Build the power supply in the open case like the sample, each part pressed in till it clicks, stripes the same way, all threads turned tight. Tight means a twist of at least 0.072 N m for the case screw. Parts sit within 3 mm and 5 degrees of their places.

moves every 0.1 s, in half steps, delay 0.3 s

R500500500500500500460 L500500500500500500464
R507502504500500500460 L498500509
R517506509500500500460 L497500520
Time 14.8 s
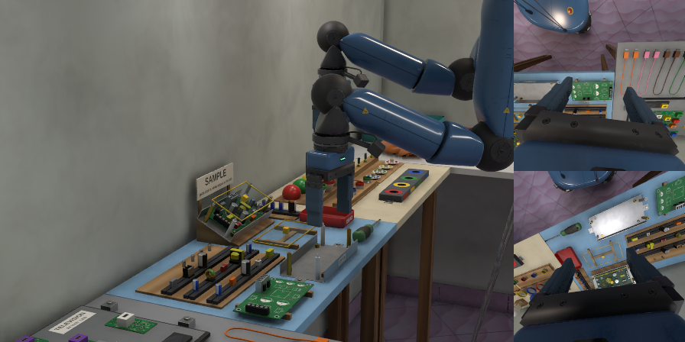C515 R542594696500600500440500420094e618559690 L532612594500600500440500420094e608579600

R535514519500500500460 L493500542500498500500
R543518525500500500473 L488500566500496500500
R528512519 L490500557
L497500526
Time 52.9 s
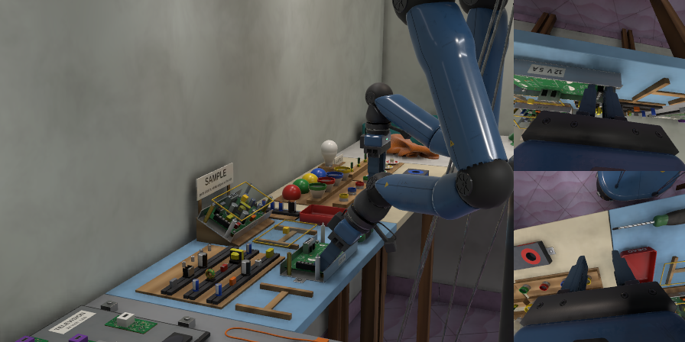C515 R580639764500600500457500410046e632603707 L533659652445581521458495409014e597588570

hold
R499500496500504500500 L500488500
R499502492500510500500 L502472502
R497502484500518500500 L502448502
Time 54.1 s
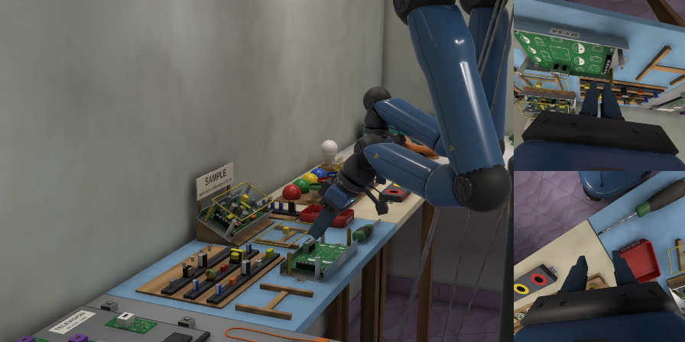C515 R578641755500600500428500431046e635603704 L528642659452586518457496410013e597592577

R493506473500534500500 L448490584489500471500
R493506473500534502500 L450488584489498469500
R493506471500534502500 L450488584489498471500
R493508471498536500500 L451488580491500473500
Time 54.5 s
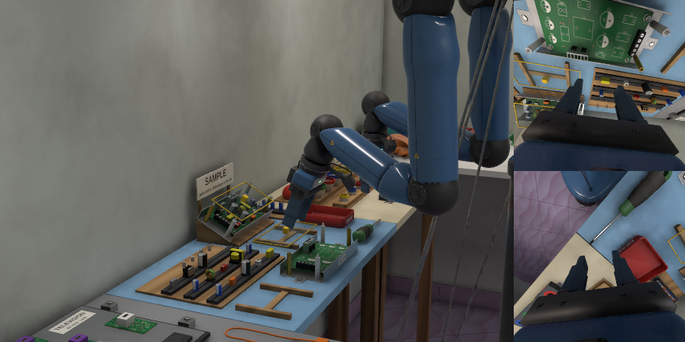C515 R576643749500600500412500453046e638603703 L517640678471595511457497410060e583602606

R491508473498536500500 L457488570492500475500
R491506473500534500500 L470490552495500483500
R493506473500534500500 L481494532496500490500
R495506470500536500500 L492496512
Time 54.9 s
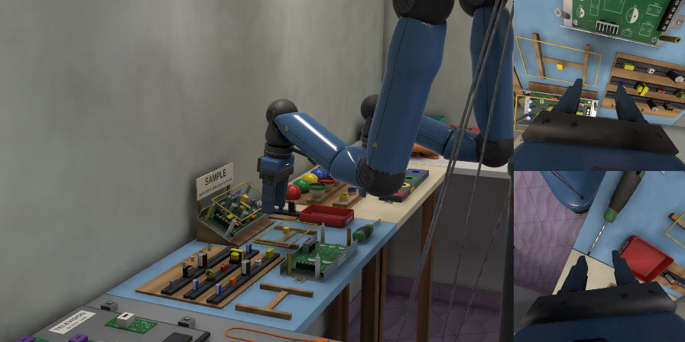C515 R574644743500600500402500479046e641602702 L506638696493600503457499410060e562600632

R495506470500536500500
R493506471500534500500
R493506473498534500500
R494506475498532502500 L500500502
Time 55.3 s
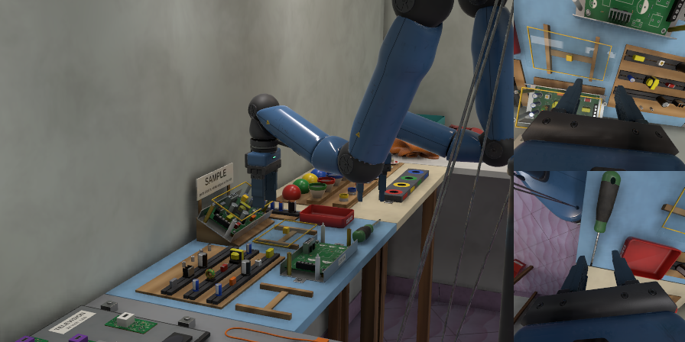C515 R572646737500600500400500506046e643602702 L502637701500600499458499409060e553596643

R494506477500530502500
R495506481500524500500
R498506486500516500500
R499516492500510500500
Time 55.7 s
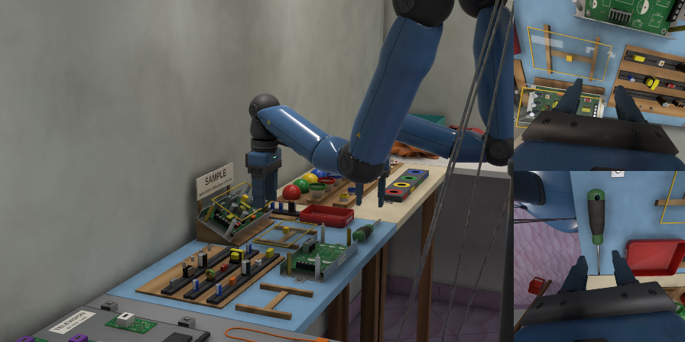C515 R571647731500600500405500531046e645602703 L502637702500600500457500409060e553596642

R499526494498508500500
R497526496
R500522498500502500500
R500512500
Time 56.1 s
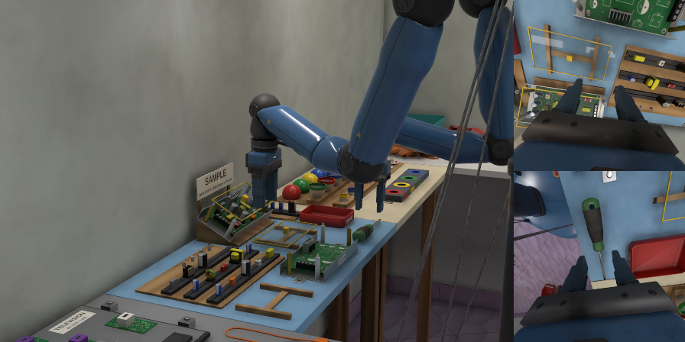C515 R570650728500600500409500542046e646602704 L502637702500600500457500409060e553596642

R500504500
hold
hold
hold
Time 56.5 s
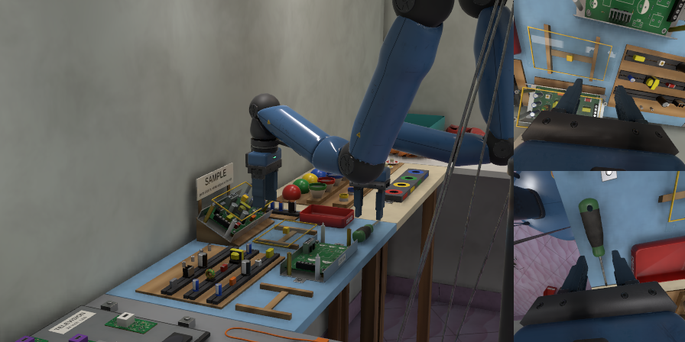C515 R570654728500600500410500544046e646602704 L502637702500600500457500409060e553596642

R502508500
R502518500
R502532500
R502542502
R502536502
R500522500
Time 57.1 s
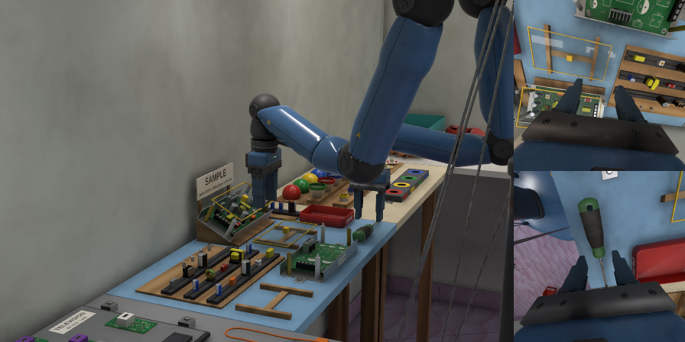C515 R570656728500600500410500544046e647602703 L502637702500600500457500409060e553596642

R500510500
hold
hold
R500500498500500500460
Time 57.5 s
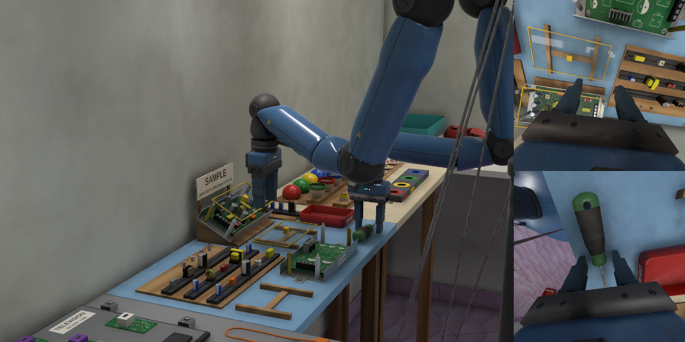C515 R571664728500600500410500544046e647602703 L502637702500600500457500409060e553596642

R500500500500500500460
R500498500500500500460
hold
R500500500500500500460
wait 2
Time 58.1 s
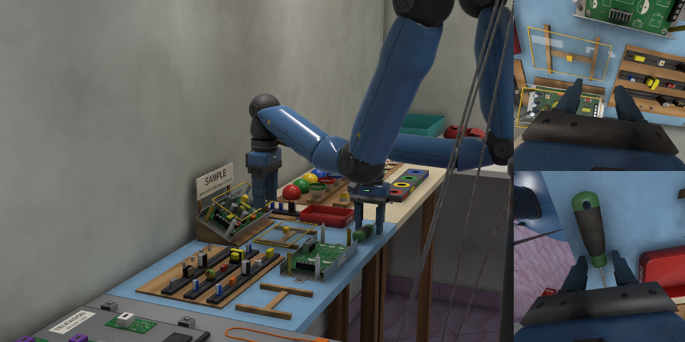C515 R571664728500600500410500544041e647602703 L502637702500600500457500409060e553596642

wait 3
R500496500 L500496500
R500484500e500484500 L500484500e500484500
R500468500e500466500 L500468500e500466500
R500456500e500458500 L500456500e498458500
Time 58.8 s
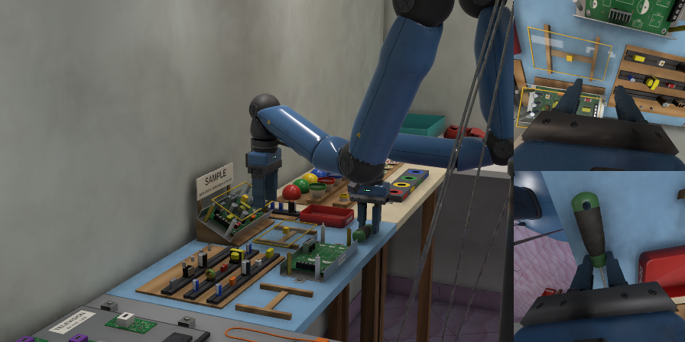C515 R571664728500600500410500544027e647602703 L502637702500600500457500409060e553596642

R500450500e500460500 L502450498e498458500
R500452500e500460500 L500452500e498460500
R502456498e500460500 L500458500e498460500
R500460500e500460500 L500462500e500460500
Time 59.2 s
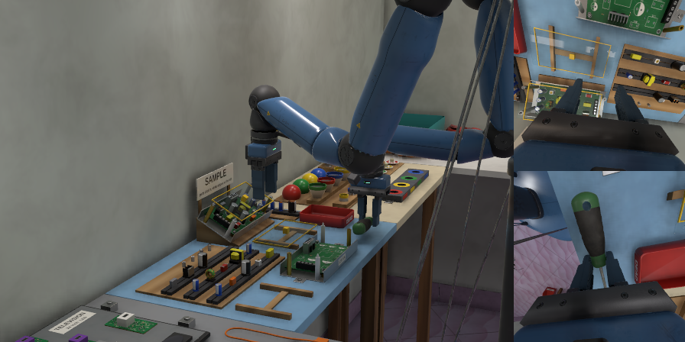C515 R570658728500600500410500544027e647596703 L502630702500600500457500409060e553590643

R500462500e500460500 L500462500e500460500
R500462500e500460500 L500462500e500460500
R500468500e500460500 L502468500e502460498
R500482500e500472500 L502484500e502472498
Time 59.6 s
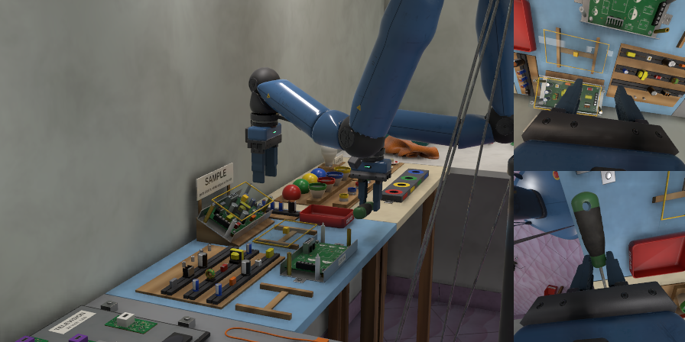C515 R571648728500600500410500544027e647587703 L502620702500600500457500409060e553581643

hold
hold
hold
hold
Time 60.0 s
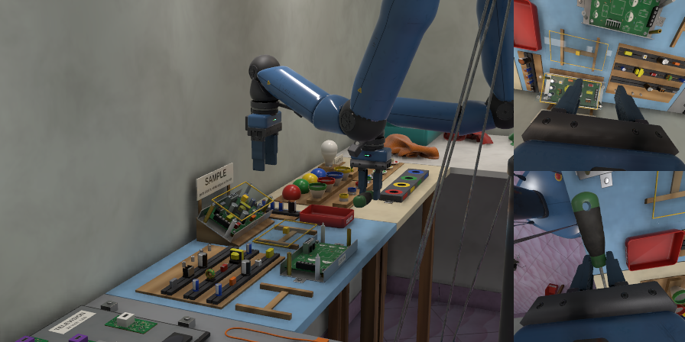C515 R571641728500600500410500544027e646578703 L502614702500600500457500409060e553573642

R495496495496500503500
R486494492492500503500 L500498498
R473490486485500507500
R462486480476500512500
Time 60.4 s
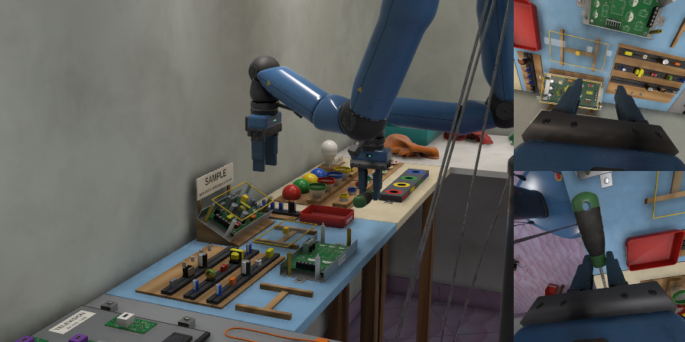C515 R570642728500600500410500544027e647579703 L502614702500600500457500409060e553573642

R451482476472500513500
R449480474470498513500
R449480472468498516500
R449478472468500516500
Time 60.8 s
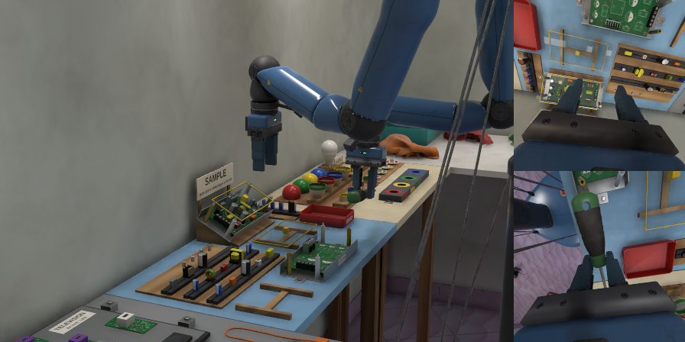C515 R565640725494599488410500544027e643579704 L502614701500600500458500409060e553573642

R449478474468500516500
R449478474468500516500
R449478474468500516500
R451480474468500516500
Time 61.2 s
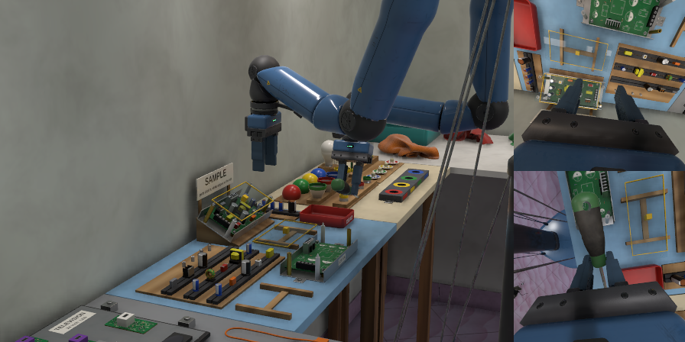C515 R553635719484592465410501543027e636580706 L502614701500600500458500409060e553573642

R454480471468500516500
R456480471468500516500
R459482473468500514500
R461482472468500514500
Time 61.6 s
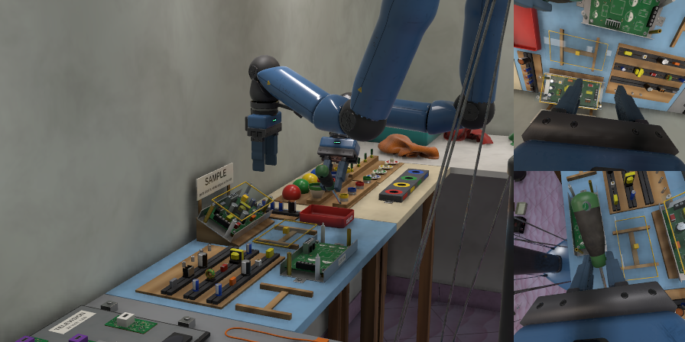C515 R542631713474578444409500542027e628580710 L502614701500600500457500409060e553573642

R464484470470502515500
R466486469470502515500
R466486469468500516500
R467484471468500516500
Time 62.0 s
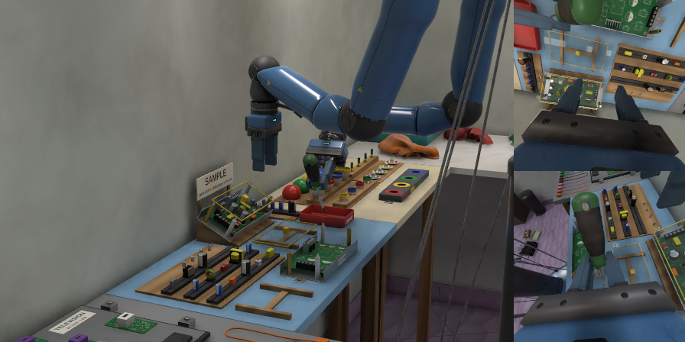C515 R532627706467559426409501542027e622580713 L502614701500600500457500409060e553573642

R467484471468500516500
R467484471470500515500 L502498500
R469486475472500513500 L508498497
R474488478475500510500 L517498491
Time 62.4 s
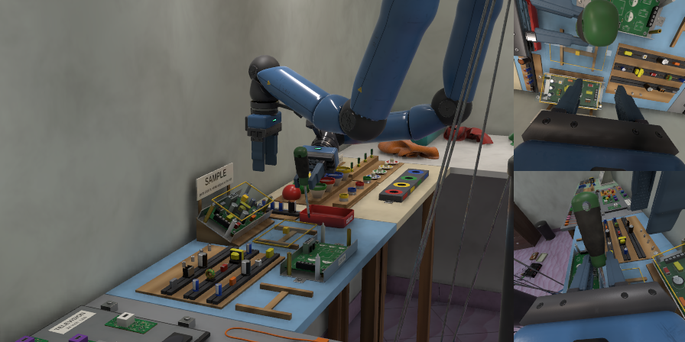C515 R525624699461535415409501542027e616579716 L502614701500600500457500409060e553573642

R481490485481500509500 L532498484
R490492492489500506500 L543498478
R497496494 L549498477502498498500
R500498498 L547500478
